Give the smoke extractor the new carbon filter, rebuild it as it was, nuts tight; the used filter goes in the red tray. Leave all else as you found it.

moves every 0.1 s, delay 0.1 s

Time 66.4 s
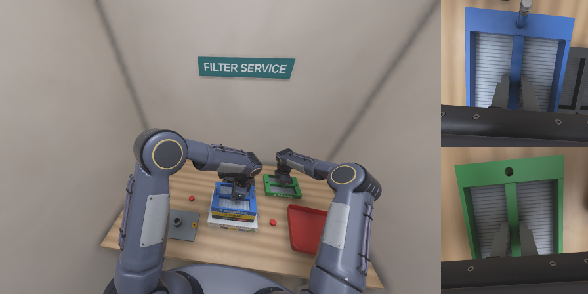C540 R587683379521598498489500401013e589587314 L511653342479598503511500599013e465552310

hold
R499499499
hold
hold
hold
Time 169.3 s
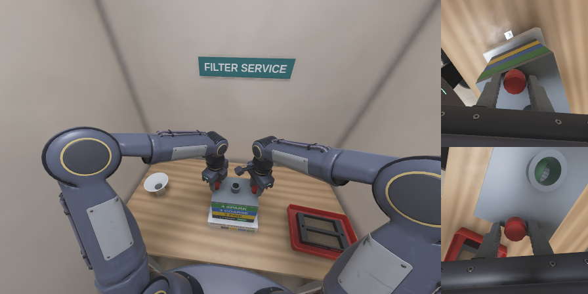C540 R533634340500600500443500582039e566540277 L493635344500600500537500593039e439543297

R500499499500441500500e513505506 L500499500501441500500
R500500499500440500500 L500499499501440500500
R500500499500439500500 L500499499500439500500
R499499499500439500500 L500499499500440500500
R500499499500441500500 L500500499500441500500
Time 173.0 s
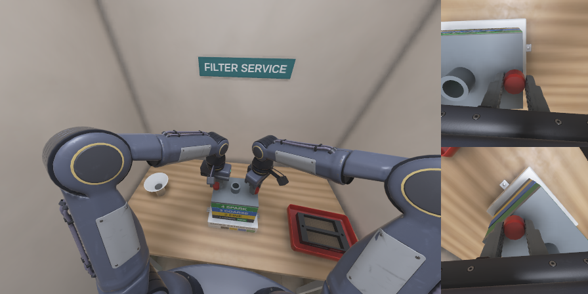C540 R533634340500600500414500449030e572543280 L493635344500600500410500544031e445541293

R500500497500559500500e493497498 L500500499500560500500
R500500496500559500500 L500500499500559500500
R500500496500558500500 L500500499500559500500
R499500496500554500500 L500500499500555500500
R499500497500549501500 L500500499500549500500
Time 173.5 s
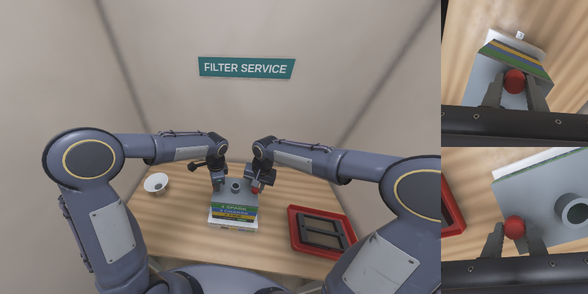C540 R534635340500600501415500553030e567541278 L493635344500600500499500600031e440543296

R499500497500544501500 L500500499500544500500
R499500497500540501500 L500500499500540500500
R498500497500531501500 L500500499500531500500
R498500497500522501500 L500500499500522500500
R498500497500513501500 L500500499500513500500
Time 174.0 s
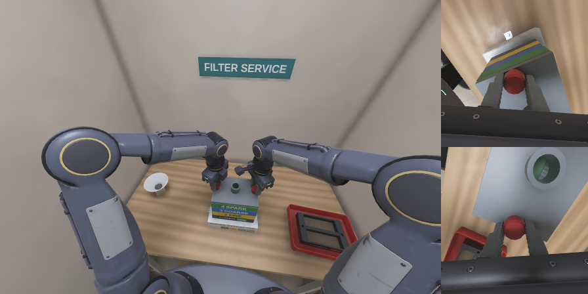C540 R534635340500600500470500595030e564540277 L492635344500600500564500577031e437545298

hold
hold
R500499499500500500500
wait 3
R500499499500500500510 L500499499500501500510
R499499498500500500509 L500499499500501500508
R498499498
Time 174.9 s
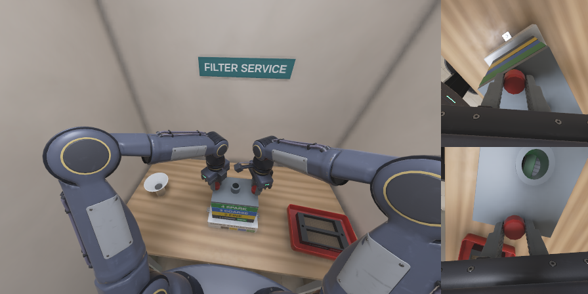C540 R534635340500600500477500597030e564540277 L493635345500600500569500572031e437545299

hold
R499500498
hold
hold
hold
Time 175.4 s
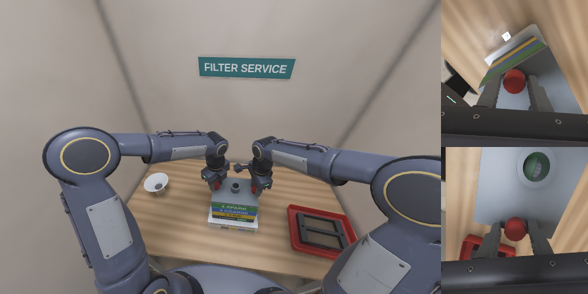C540 R533635340500600500477500597039e564540277 L493635345500600500570500571039e437545299

R500498499 L500498499
R500489499 L500491499
R500478499500500500540 L500481498
R500466499500500500540 L500478498
R501459499500499500540 L498481499
R509462493500481500540 L485491504500498500500
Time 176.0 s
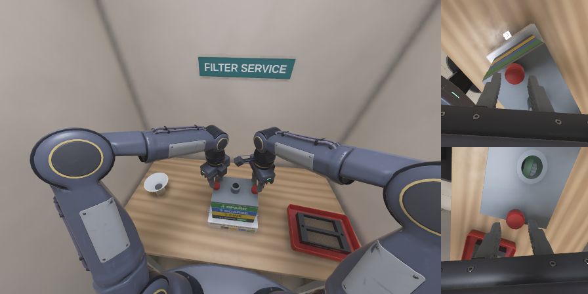C540 R533621340500600500477500597042e565539272 L492627345500600500570500571039e436543296

R519472485500459500538 L468501510500495500500
R525481481500453500500 L458508513500491500500
R525485481500457500500 L456512514500487500469
R525489480500461500500 L455513514500485500500
R526493480500462500500 L456514513500485501500
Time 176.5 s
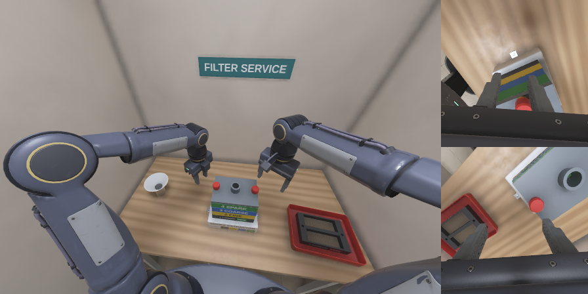C540 R546611331499600500416499555080e574538259 L471631352501600500555500583039e429543292

R526496480500463499500 L457515513500486501500
R526497480500463499500 L457515514500485500500
R526499480500462500500 L456515514501485500500
R527500480500462500500 L456516513501485500500
R527501480500462499500 L456517513500485500500
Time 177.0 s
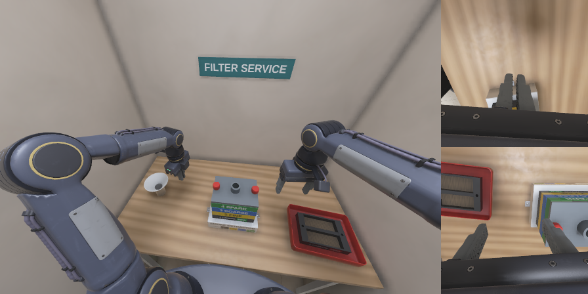C540 R560610321499600501401499488080e579538245 L448639359500600500531500595005e424545293

R527502480500463499500 L457517513500485501500
R525503481500468500500 L459516513500486501500
R523504481500473500500 L459517513501486500500
R519503485500482499500 L457519513501485500500
R513502489500492499500 L458518513500486500500
